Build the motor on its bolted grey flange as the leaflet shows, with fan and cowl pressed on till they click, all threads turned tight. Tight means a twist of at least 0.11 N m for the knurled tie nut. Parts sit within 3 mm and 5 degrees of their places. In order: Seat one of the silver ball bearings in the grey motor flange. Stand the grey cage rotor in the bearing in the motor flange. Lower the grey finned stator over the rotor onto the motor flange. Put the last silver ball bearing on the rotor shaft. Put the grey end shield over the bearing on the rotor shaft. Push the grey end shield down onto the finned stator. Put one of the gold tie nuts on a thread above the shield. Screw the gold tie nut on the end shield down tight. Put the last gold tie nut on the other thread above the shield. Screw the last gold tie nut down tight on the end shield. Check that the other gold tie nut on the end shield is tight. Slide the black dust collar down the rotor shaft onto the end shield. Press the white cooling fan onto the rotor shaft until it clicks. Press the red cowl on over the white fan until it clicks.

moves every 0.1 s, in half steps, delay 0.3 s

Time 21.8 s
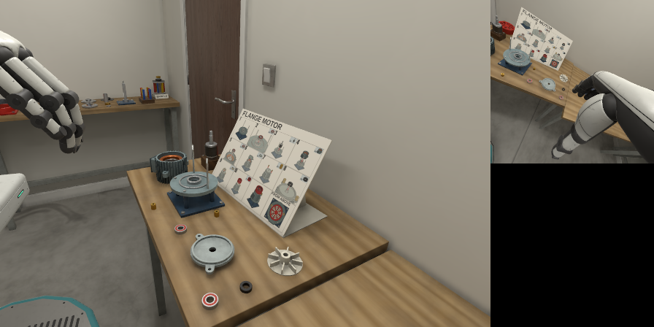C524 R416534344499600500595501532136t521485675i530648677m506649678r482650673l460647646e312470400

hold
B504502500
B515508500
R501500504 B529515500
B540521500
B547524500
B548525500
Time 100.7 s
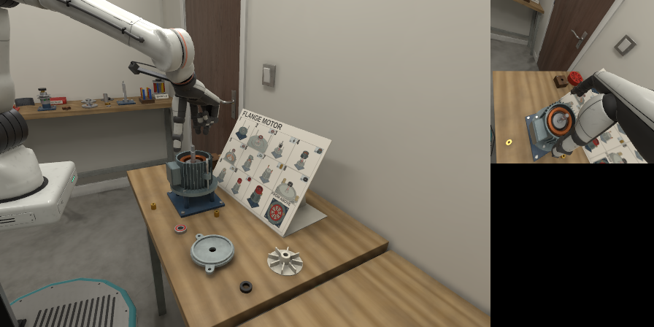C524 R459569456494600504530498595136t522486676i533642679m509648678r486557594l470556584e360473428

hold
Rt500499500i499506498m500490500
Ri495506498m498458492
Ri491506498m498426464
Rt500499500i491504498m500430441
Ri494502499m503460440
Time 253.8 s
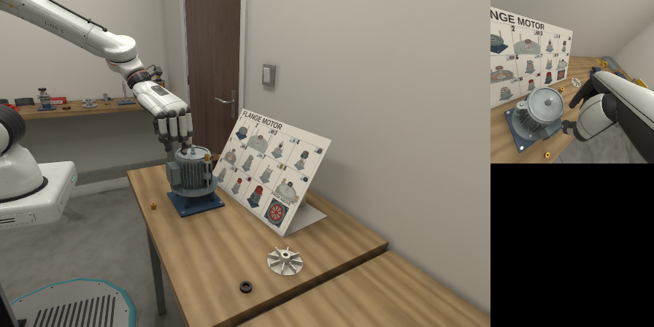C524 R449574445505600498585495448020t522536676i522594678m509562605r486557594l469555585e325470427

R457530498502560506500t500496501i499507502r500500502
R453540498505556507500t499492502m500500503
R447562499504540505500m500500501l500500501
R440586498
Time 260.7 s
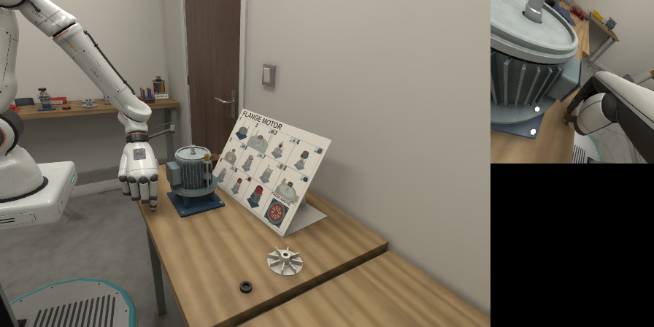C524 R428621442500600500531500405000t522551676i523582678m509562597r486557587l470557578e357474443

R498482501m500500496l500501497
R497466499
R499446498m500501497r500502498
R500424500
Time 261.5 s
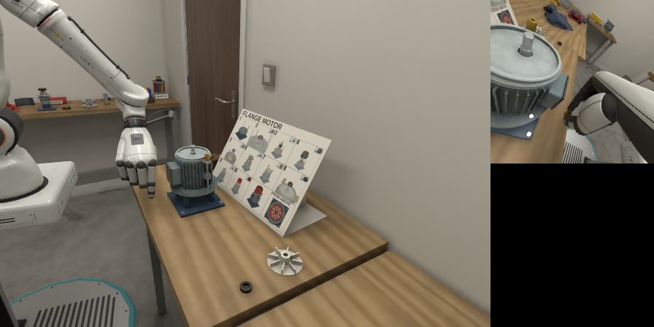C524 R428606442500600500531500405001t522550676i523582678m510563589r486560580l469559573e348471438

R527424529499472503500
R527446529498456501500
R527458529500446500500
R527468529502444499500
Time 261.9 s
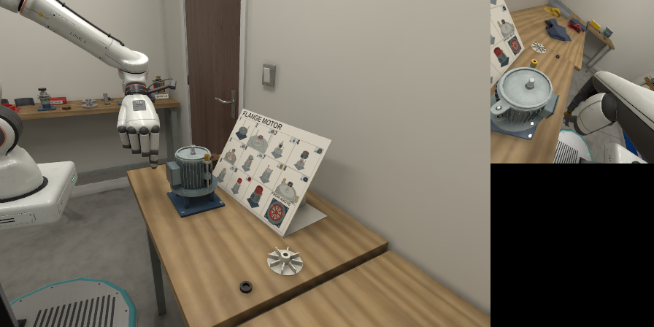C524 R432583447500600500536500407001t522550676i523582678m510563589r486560580l469559573e336469432

R526474527501444497500
R527480529501444497500
R527484529501444497500
R529486528501442497500
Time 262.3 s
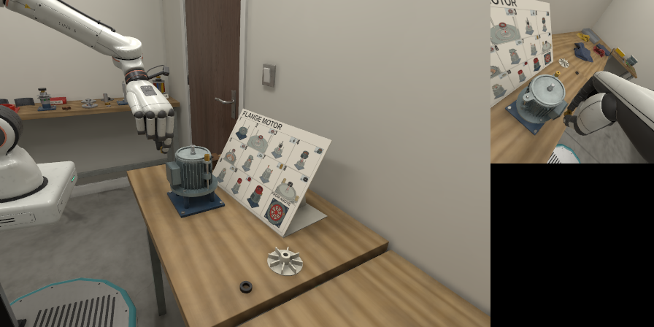C524 R437576452499600500566500424001t522550676i523582678m510563589r486560580l469559573e330469428

R527488529502444499500
R530488530502444499500
R531488534501446497500
R533492533503450497500
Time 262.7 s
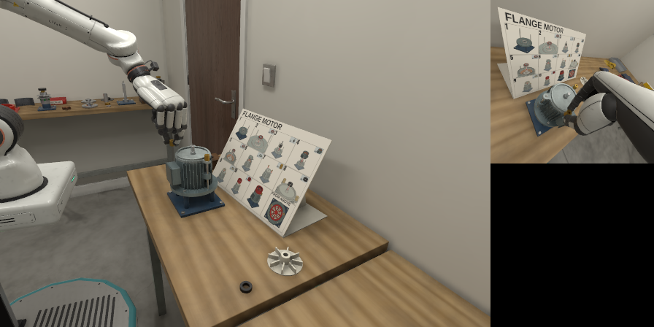C524 R444572459499600499593501464001t522550676i523582678m510563589r486560580l469559573e325470426

R532496531504456499500
R531500529503466497500
R526508527503478497500
R520516521502488499500
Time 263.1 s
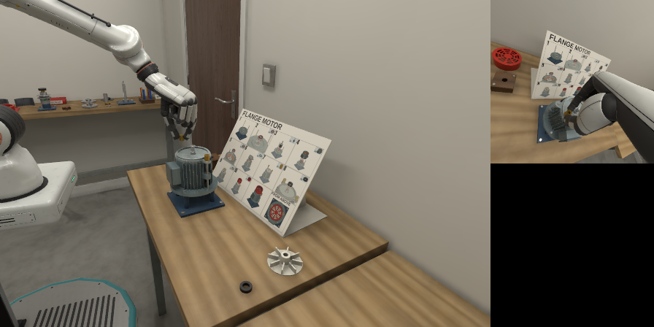C524 R450571467499600498600501503001t522550676i523582678m510563589r486560580l469559573e326470428

R512520511502496499500
R506516504
R500508500
R497500499502500499500
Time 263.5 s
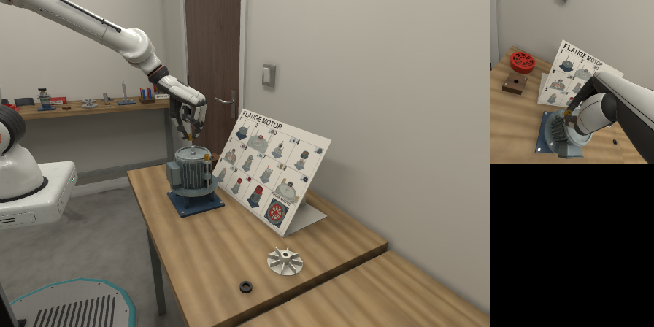C524 R455572472499600498598501517001t522550676i523582678m510563589r486560580l469559573e333469430

hold
hold
R502500499
R502502499
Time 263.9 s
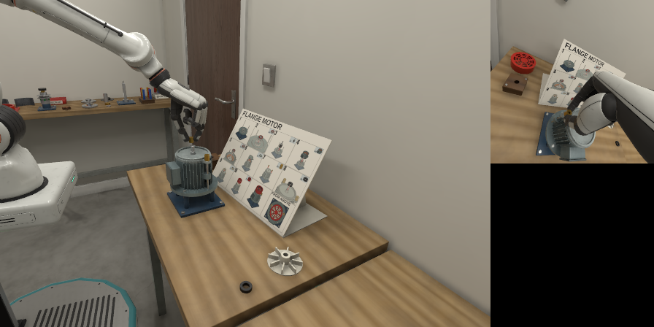C524 R456575473500600500598500518001t522550676i523582678m510563589r486560580l469559573e335469431

R502504499501500497500
R501504497
R501504497
R502504499
R500504500
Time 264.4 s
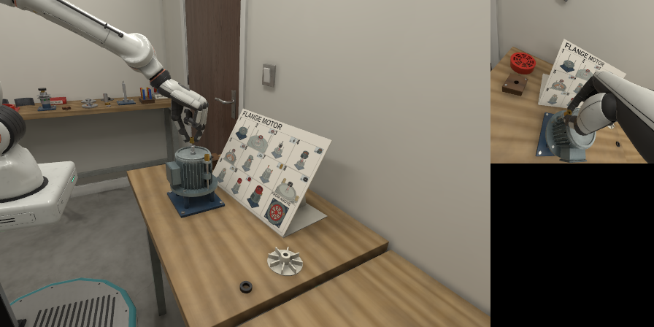C524 R457575473500600500598500518001t522550676i523582678m510563589r486560580l469559573e335469431

R497506499
R497506499
R499506498
R499504498
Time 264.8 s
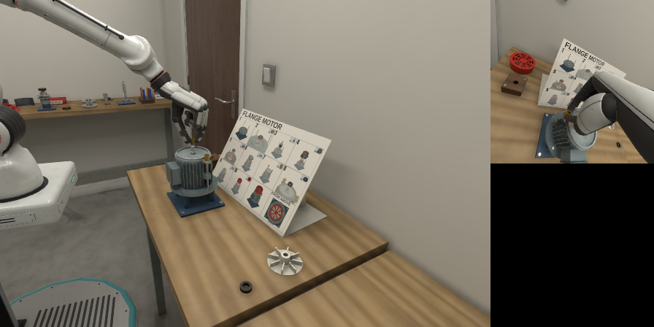C524 R457576473501600500598499518001t522550676i523582678m510563589r486560580l469559573e336469431

R500504500
R500508500
R499498498
R497498499
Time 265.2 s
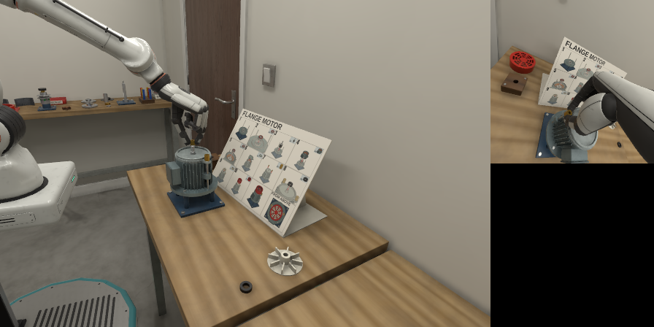C524 R457578473501600500598499518001t521550676i523582678m510563589r486560580l469559573e336469431

hold
hold
R500500500t502510498m500501500r499501499
hold
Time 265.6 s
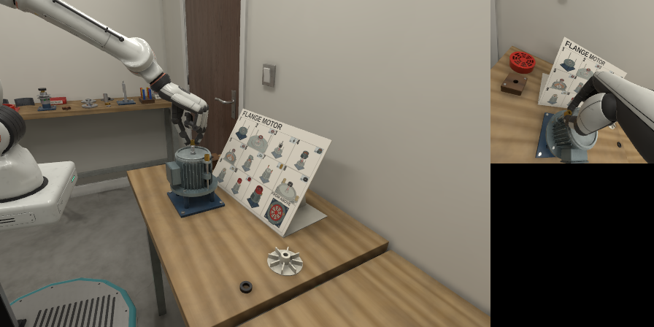C524 R457578473501600500598499518001t521550676i523582678m510563589r486560580l469559573e336469431

Rt501511497i501490497m500500501r500500501
Rt500502499i500499499m500499502r501499502l500499502
Rt500495500i501505500m500499503r501499503l500499503
Rt497496500i503504500m500499504r500499503l501499503
Rt492499500i508501500m500500504r500499503l501500503
Rt487504500i511496500r500499503l501500502
Rt487507500i511493500m500500502l500500502
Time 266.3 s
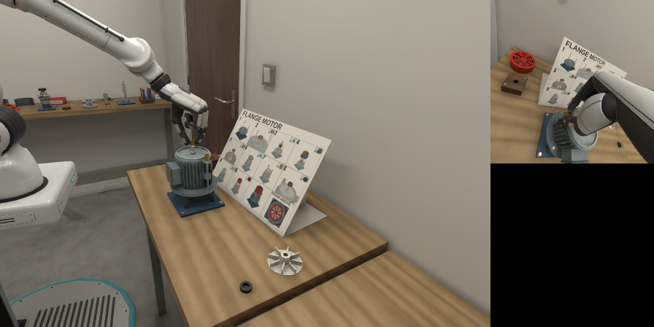C524 R457578473501600500598499518004t521548676i523584678m510563592r486559582l469558575e336469431

Rt493508500i506493500m500500502r500500502
Rt498511498i500492499l501500501
Rt503514497i495490497m500500502r500500502l501500501
Rt505514497i495490497
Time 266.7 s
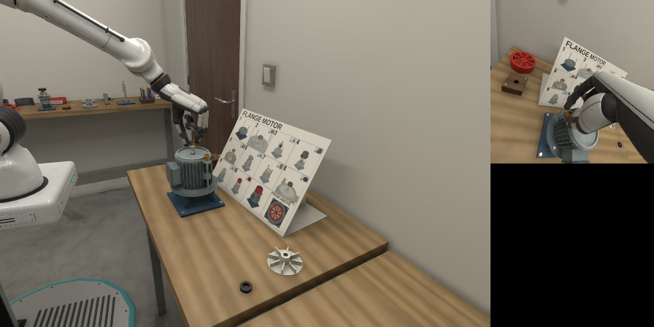C524 R457578473501600500598499518002t511549678i536581678m510563595r486558586l469558578e336469431

Rt505509498i496494498
Rt506509498l500500501
Rt507508497i496495497m500500501
Rt508509497i496494497
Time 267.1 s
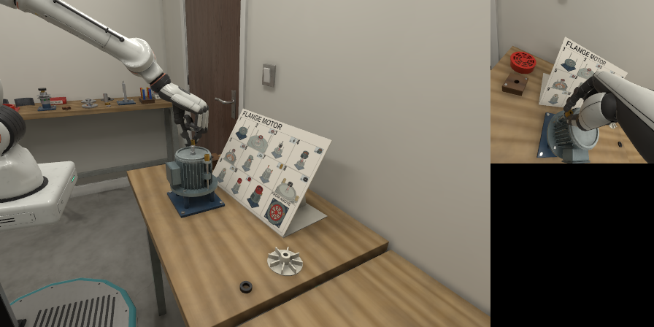C524 R457578473500600500598499518000t512553678i534576678m510563598r486558588l470558579e336469431

Rt508509496i495494497
Rt508510496i495492497r500500501
Rt508511496i495492497
Rt507512496
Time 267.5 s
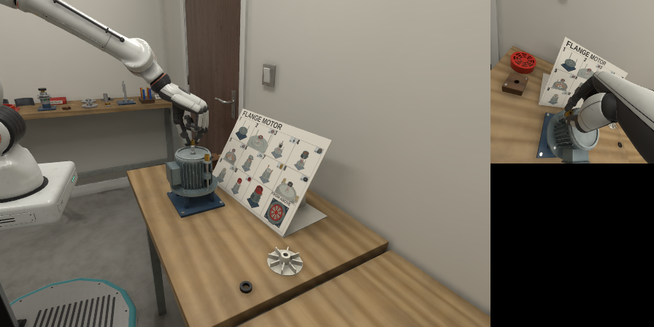C524 R457578473501600500598499518000t516551678i530579678m510563598r486558588l469558580e336469431

hold
Rt499499499i498503500
Rt498496499i498506500
Rt497496499i499505500
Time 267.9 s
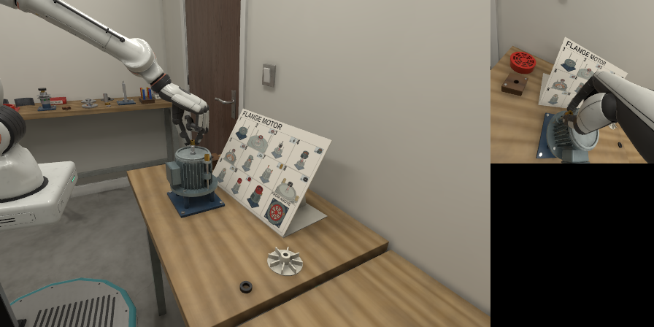C524 R457578473501600500598499518001t524550677i524581678m510563599r487558589l469558580e336469431

Rt492498500i505502500
Rt487502500i511498500
Rt485507500i513494500
Rt490509500i510493500
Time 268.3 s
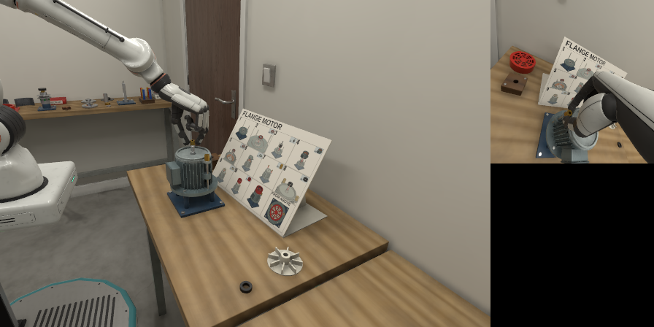C524 R457578473501600500598499518006t523546676i522585678m510563599r487558589l469558580e336469431

Rt496510499i503492499
Rt501513498i497490498
Rt504515497i494489497
Rt506510498i496493498
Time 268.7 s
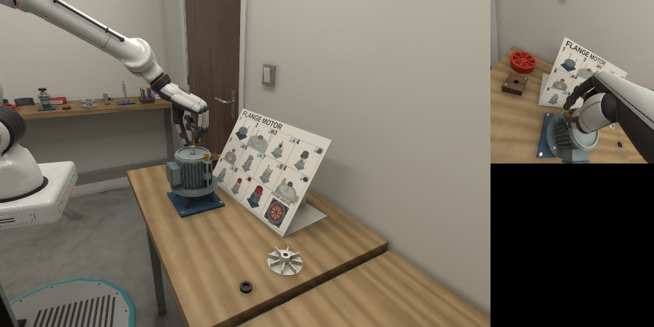C524 R457578473501600500598499518001t511549678i537580678m510563599r487558589l469558580e336469431

Ri496494498
Rt506508497i496494497
Rt507509497i495494497
Rt508509496i495494496
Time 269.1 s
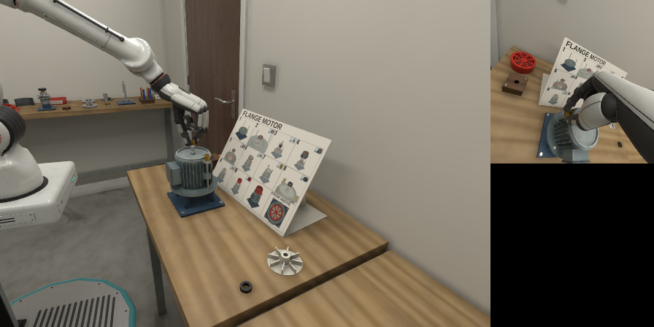C524 R457578473501600500598499518000t513553678i534576678m510563599r487558589l469558580e336469431

Rt508510496i495493496
Rt509511496i496492497
Ri497491497
Rt505512496
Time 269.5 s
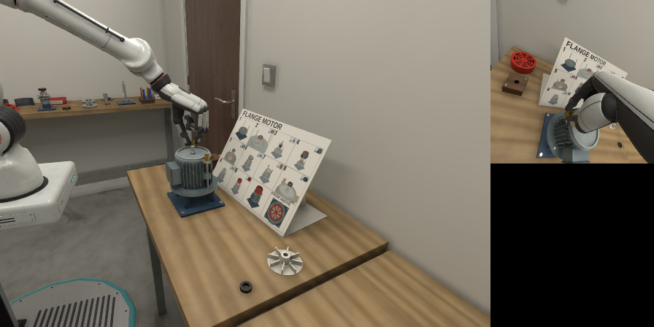C524 R457578473501600500598499518000t517550677i528580678m510563599r487558589l469558580e336469431

Rt500500499i498501500
Rt499497499i499504500
Rt498496499i499505500
Rt495497500i503503500
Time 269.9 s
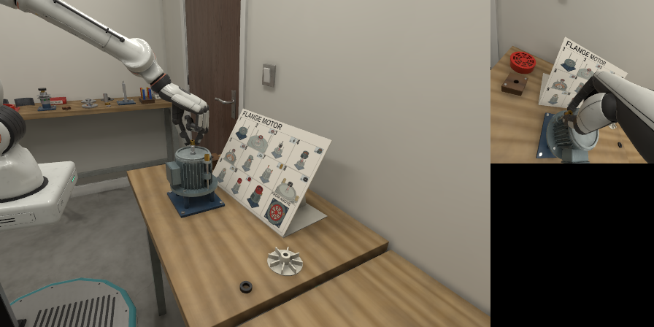C524 R457578473501600500598499518001t524550677i523581678m510563599r487558589l469558580e336469431

Rt489501500i508500500
Rt486505500i513496500
Rt487508500i512493500
Rt494509499i506493499
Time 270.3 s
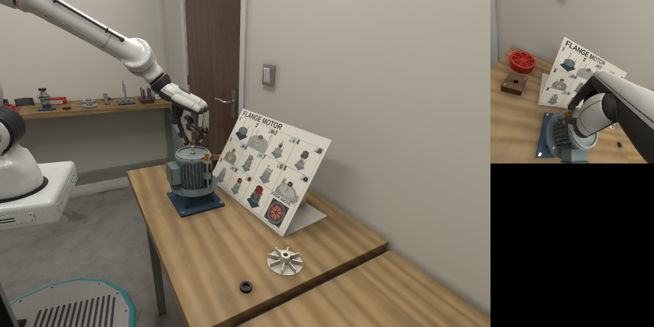C524 R457578473501600500598499518007t520545676i524586678m510563599r487558589l469558580e336469431

Rt499511498i499491498
R501498496t504514497i495489497
Rt506511498i495492498
Ri496494498
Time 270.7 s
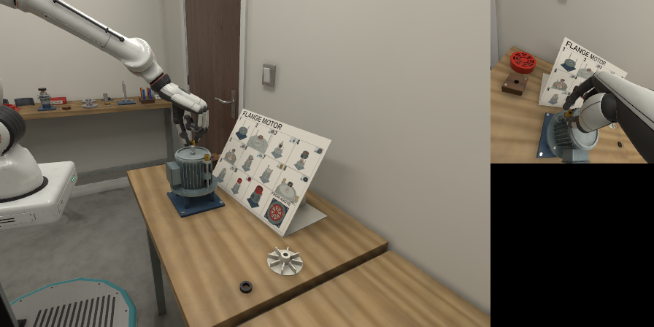C524 R457578473501600500598499518001t511549678i537579678m510563599r487558589l469558580e336469431

Rt506509498i496494498
Rt507509497i496494497
Rt507509497i495494497
Rt508510496i495493496
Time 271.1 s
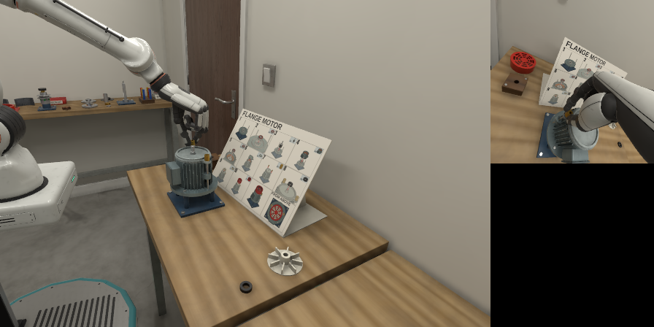C524 R457578473501600500598499518000t514552678i533576678m510563599r487558589l469558580e336469431

Rt508510496i495492496
Rt507511496i496491497
Rt506512496
Rt501500499i498501500
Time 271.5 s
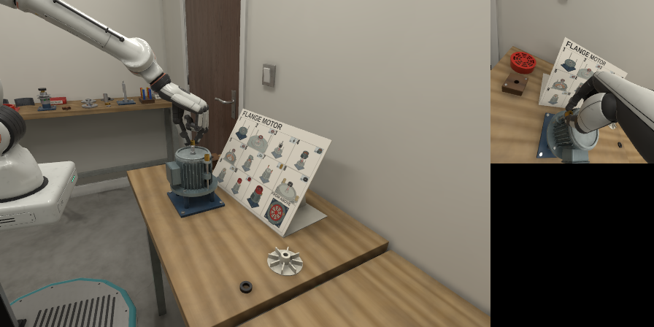C524 R457578473501600500598499518000t519550677i528580678m510563599r487558589l469558580e336469431

Rt499498499i499503499
Rt498496499i498505499
Rt496497500i500504500
Rt492499500i506501500
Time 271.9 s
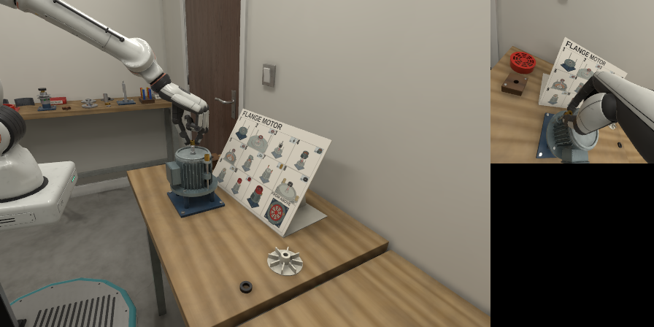C524 R457578473501600500598499518002t524549677i523582678m510563599r487558589l469558580e336469431

Rt487503500i512497500
Rt486507500i513493500
Rt491508500i508493500
Rt497510499i501492499
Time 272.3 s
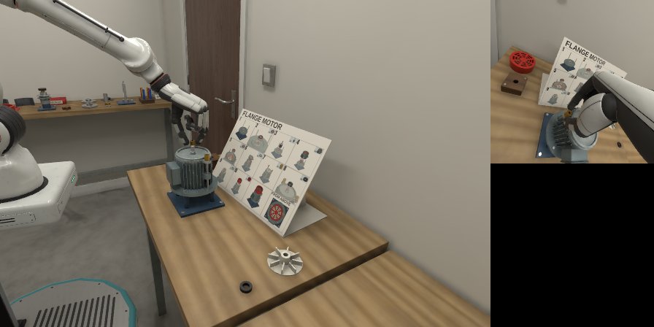C524 R457578473501600500598499518007t520546676i524586678m510563599r487558589l469558580e336469431

Rt502513498i496490498
Rt505515497i495489497
Rt505509498i496493498
Rt505508498i496494498
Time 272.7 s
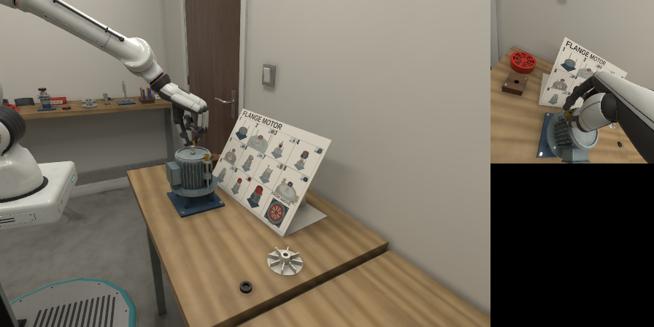C524 R457578473501600500598499517000t512551678i536577677m510563599r487558589l469558580e336469431

Rt507508497i496494497
Rt507509497i495494497
Rt508509496i495494496
Rt508510496i495493496
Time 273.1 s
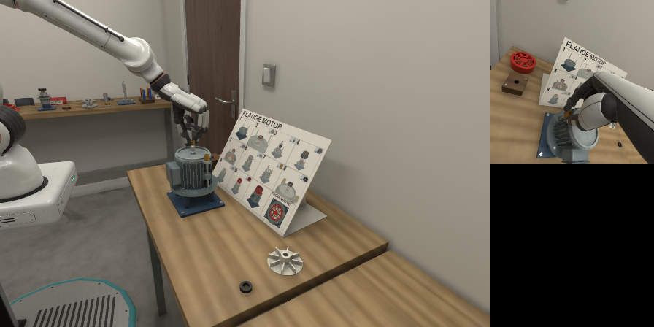C524 R457578473501600500598499518000t513552678i533577678m510563599r487558589l469558580e336469431

Rt508511496i495491497
Rt507512496
Ri499490497
Rt499499499i499502500
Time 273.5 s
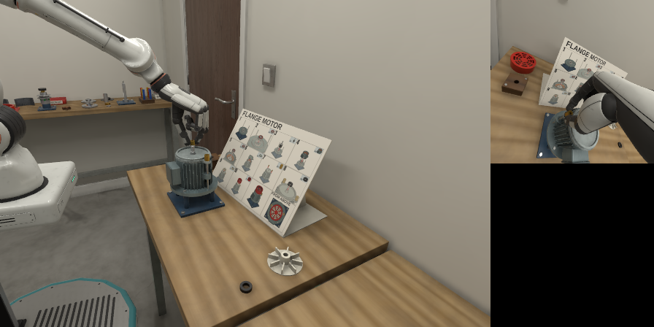C524 R457578473501600500598499518000t520550677i526581678m510563599r487558589l469558580e336469431

Rt498496499i499505499
hold
Rt494498500i504503500
Rt489501500i510499500
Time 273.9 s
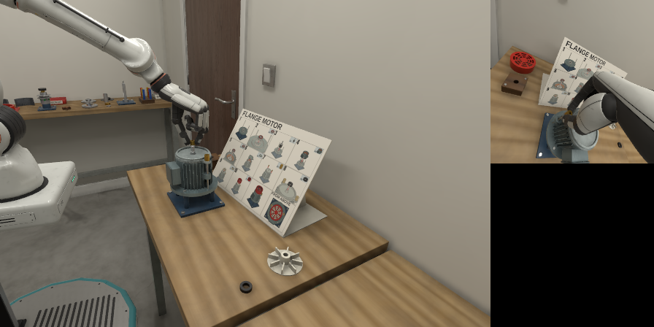C524 R457578473501600500598499518003t524549677i522583678m510563599r487558589l469558580e336469431

Rt485506500i513495500
Rt487508500i511493500
Rt494509500i504492500
Rt500512498i498491498
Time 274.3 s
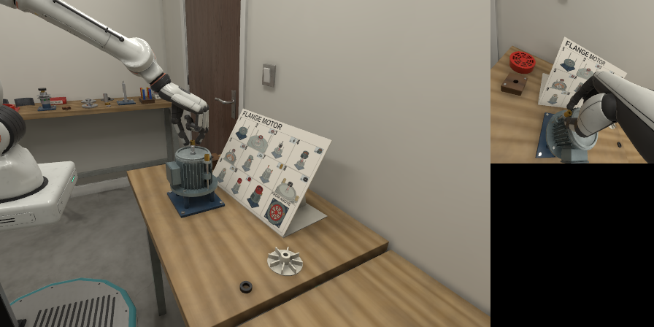C524 R457578473501600500598499518006t515547676i530585678m510563599r487558589l469558580e336469431

Rt504514497i494489497
Rt506510498i495493498
hold
Rt507508498i497494498
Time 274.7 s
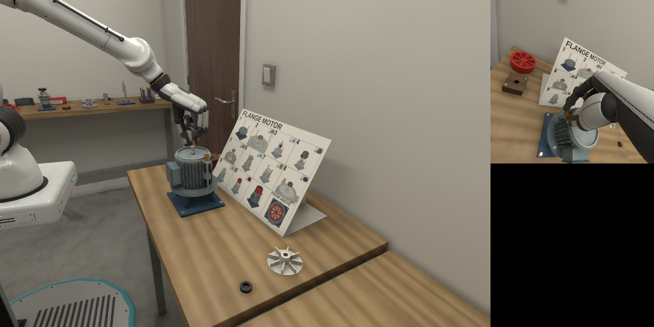C524 R457578473501600500598499517000t512553678i535576677m510563599r487558589l469558580e336469431

Rt507509497i496494497
Rt507509496i495493496
Rt508510496i495493496
Rt507511496i495492497
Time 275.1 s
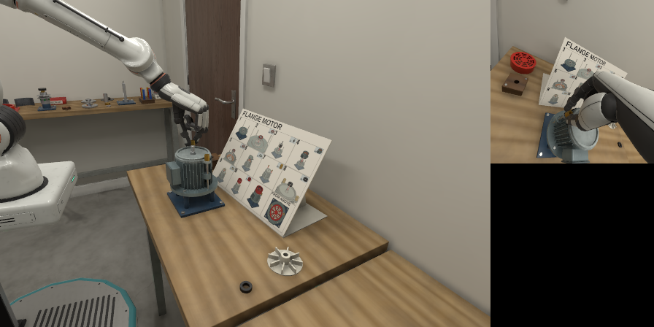C524 R457578473501600500598499518000t515552678i532577678m510563599r487558589l469558580e336469431

Rt507512496i496491497
Rt506512496
Rt501500499i499501500
Rt499497499i499503500
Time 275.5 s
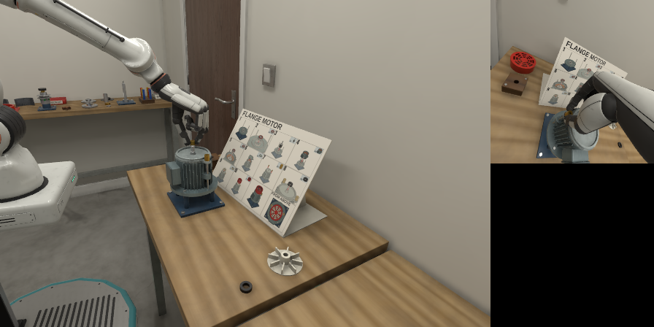C524 R457578473501600500598499518001t521550677i525581678m510563599r487558589l469558580e336469431

Rt498496499i499505500
Rt496497499i502503499
Rt491500500i508501500
Rt486504500i512497500
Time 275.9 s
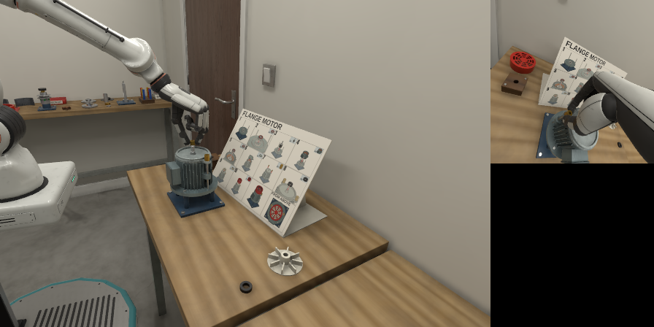C524 R457578473501600500598499518004t523548676i522584678m510563599r487558589l469558580e336469431

Rt486508500i512493500
Rt492508500i506492500
Rt498511499i500491499
Rt503514497i496490497
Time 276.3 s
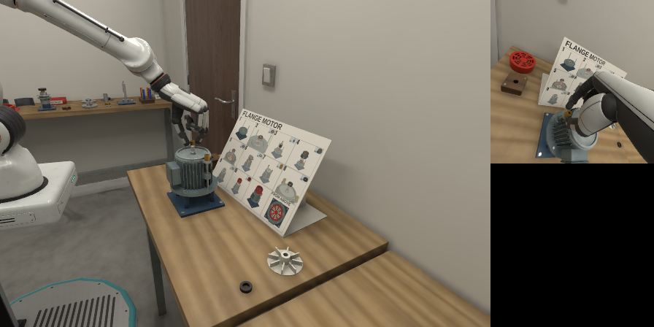C524 R457578473501600500598499518005t513547677i533584678m510563599r487558589l469558580e336469431

Rt505515497i495490497
Rt505509498i496494498
Rt506508498i496494498
Rt507508497i496494497
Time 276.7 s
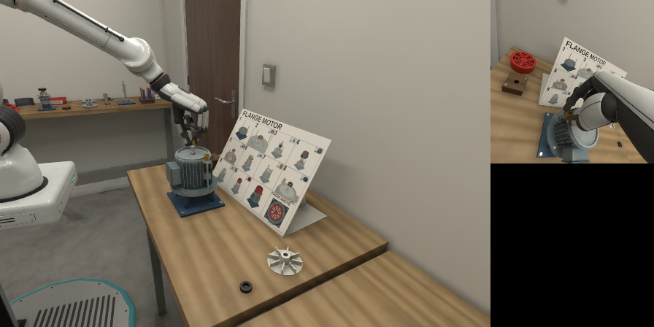C524 R457578473500600500598499517000t513553678i535576678m510563599r487558589l469558580e336469431

Rt508509497i496494497
Rt508509496i495493496
Rt508510496i494492496
Rt508511496
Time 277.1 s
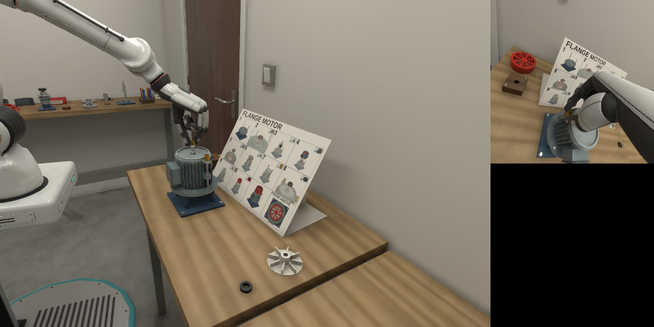C524 R457578473501600500598499518000t514552678i532577678m510563599r487558589l469558580e336469431

Rt506512496i497490497
hold
Rt499499499i499502500
Rt498496499i499505499
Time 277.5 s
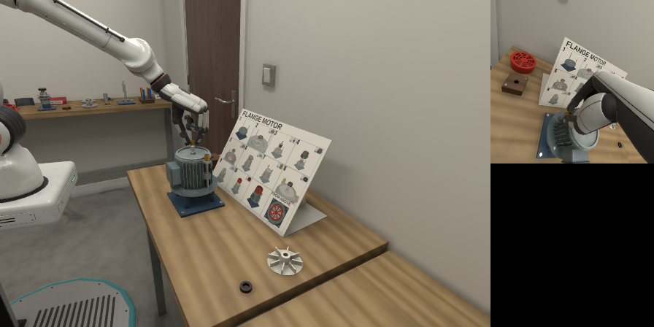C524 R457578473501600500598499518001t522550677i524581678m510563599r487558589l469558580e336469431

Rt497496499i500505499
Rt493498500i505503500
Rt488502500i511498500
Rt485507500i513494500
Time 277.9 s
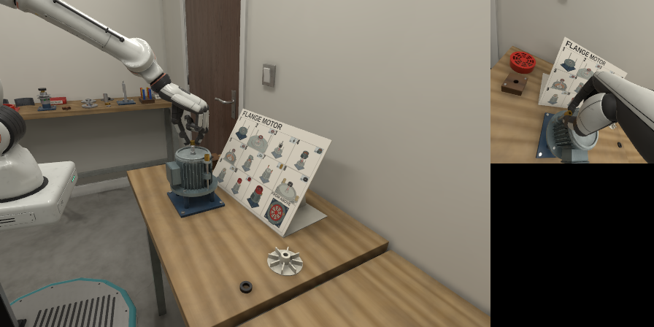C524 R457578473501600500598499518004t524548676i522583678m510563599r487558589l469558580e336469431

Rt489508500i509492500
Rt496510499i503492499
Rt501512498i497490498
Rt505515497i495489497
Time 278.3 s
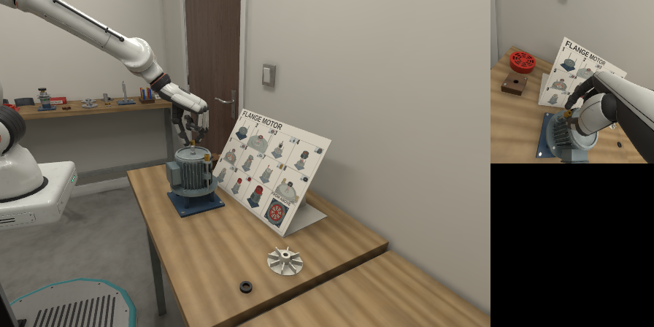C524 R457578473501600500598499518003t512548677i535582678m510563599r487558589l469558580e336469431

Rt505510498i495493498
Rt505509498i496494498
Rt506508498i496494498
Rt507509497i496494497
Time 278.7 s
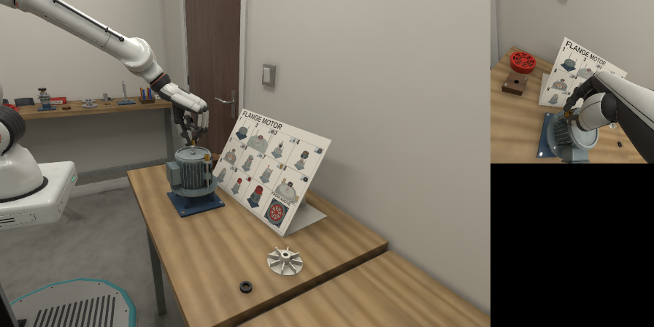C524 R457578473501600500598499518000t513553677i535576677m510563599r487558589l469558580e336469431

Rt508509496i495494496
Rt508510496i495493496
Rt508511496i495492497
Rt507512496
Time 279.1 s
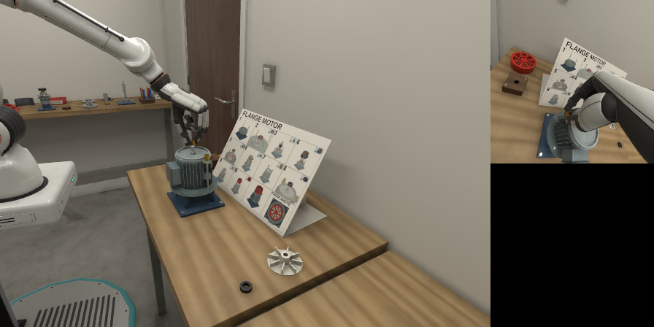C524 R457578473501600500598499518000t516551678i530578678m510563599r487558589l469558580e336469431

hold
Rt500500499i499501500
Rt499496499i499504500
Rt498496499i499505500
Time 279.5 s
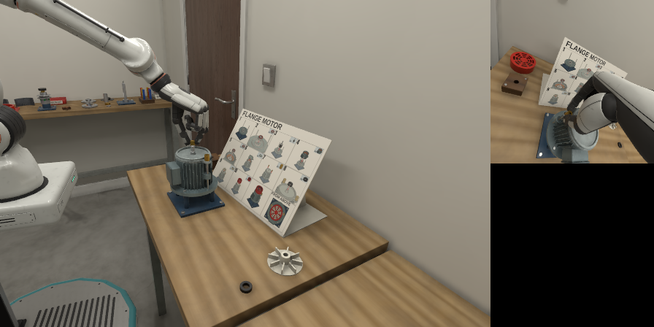C524 R457578473501600500598499518001t523550677i524581678m510563599r487558589l469558580e336469431

Rt495497500i502503500
Rt489501500i508500500
Rt485505500i512495500
Rt487508500i512493500
